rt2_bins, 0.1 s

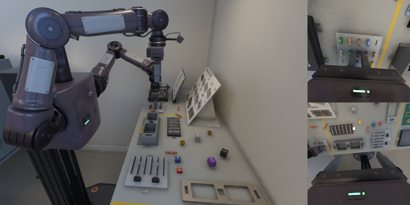R 437 79 355, 0 0 -100, 0 -100 0, 110. L 394 438 28, 0 0 -100, 0 -100 0, 14. Base. Camera 480 -571 536, -9 90 -43, 100 9 -2

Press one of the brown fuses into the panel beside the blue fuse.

0 128 128 128 128 128 128 0 128 128 128 128 128 128 222 128 128 128
